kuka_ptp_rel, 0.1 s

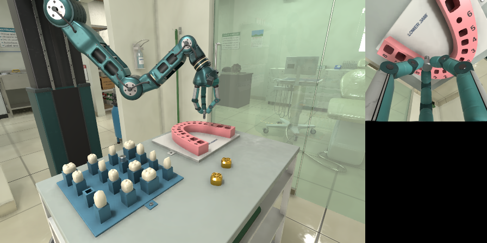R joints -35 33 98 -16 -94 -162, 502 262 124, -1 -1 -100, -98 -18 1, 13, tips 0 -14 152, 14 8 152, -13 8 152. Torso joints 688. Base. Camera 875 -359 321, -58 75 -32, 79 61 -2

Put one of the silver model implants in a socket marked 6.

PTP_REL {A1 -0.88, A2 0.67, A3 -2.45, A4 1.47, A5 2.11, A6 -1.48}
GRIP(0.0)
